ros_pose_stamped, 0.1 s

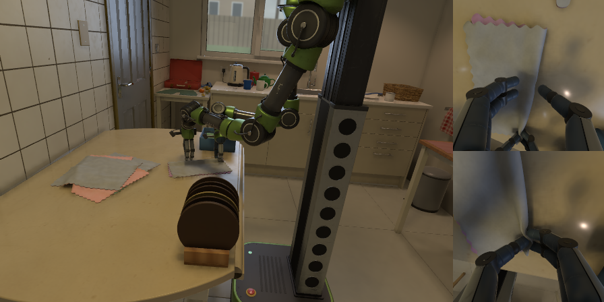R 358 -160 799, -2 9 -100, 25 -96 -9, 0, tips 0 -7 142, 12 7 145, -12 7 145. L 506 -103 824, -4 8 -100, 41 -91 -9, 30, tips 0 24 145, 12 -23 147, -12 -23 146. Base. Camera 273 1120 1342, 4 -93 -36, -100 -6 6
right_pose: {position: {x: 0.3582, y: -0.1600, z: 0.7993}, orientation: {x: -0.991, y: -0.128, z: 0.005, w: 0.045}}
right_gripper: {position: 0.0000}
right_thumb: {thumb_x: 0.0000, thumb_y: -0.0075, thumb_z: 0.1425}
right_index: {index_x: 0.0115, index_y: 0.0067, index_z: 0.1449}
right_middle: {middle_x: -0.0115, middle_y: 0.0070, middle_z: 0.1447}
left_pose: {position: {x: 0.5056, y: -0.1027, z: 0.8245}, orientation: {x: -0.976, y: -0.211, z: 0.010, w: 0.044}}
left_gripper: {position: 0.0298}
left_thumb: {thumb_x: 0.0000, thumb_y: 0.0238, thumb_z: 0.1454}
left_index: {index_x: 0.0115, index_y: -0.0230, index_z: 0.1465}
left_middle: {middle_x: -0.0115, middle_y: -0.0232, middle_z: 0.1465}
base: {forward: 0.0000, left: 0.0000, turn_left: 0.000}

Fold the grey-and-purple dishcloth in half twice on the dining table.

right_pose: {position: {x: 0.3583, y: -0.1598, z: 0.7993}, orientation: {x: -0.991, y: -0.128, z: 0.005, w: 0.045}}
right_thumb: {thumb_x: 0.0000, thumb_y: 0.0086, thumb_z: 0.1335}
right_index: {index_x: 0.0115, index_y: -0.0066, index_z: 0.1387}
right_middle: {middle_x: -0.0115, middle_y: -0.0054, middle_z: 0.1393}
left_pose: {position: {x: 0.5197, y: -0.0768, z: 0.8287}, orientation: {x: -0.990, y: -0.138, z: 0.008, w: 0.024}}
left_gripper: {position: 0.0303}
left_thumb: {thumb_x: 0.0000, thumb_y: 0.0237, thumb_z: 0.1454}
left_index: {index_x: 0.0115, index_y: -0.0233, index_z: 0.1466}
left_middle: {middle_x: -0.0115, middle_y: -0.0241, middle_z: 0.1468}
base: {forward: -0.0002, left: 0.0000, turn_left: 0.000}
